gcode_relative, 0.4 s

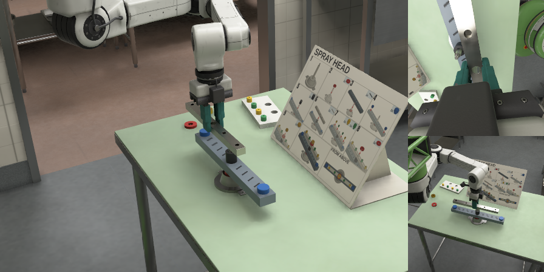R 574 -217 188, 0 0 -100, -100 0 0, 24. Base. Camera -1 -1540 935, 34 81 -47, 91 -41 -6

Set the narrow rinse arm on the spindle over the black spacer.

G91 G1 X-4.9 Y-0.7 Z-5.0 A0.0 B0.0 C0.0 S12.3
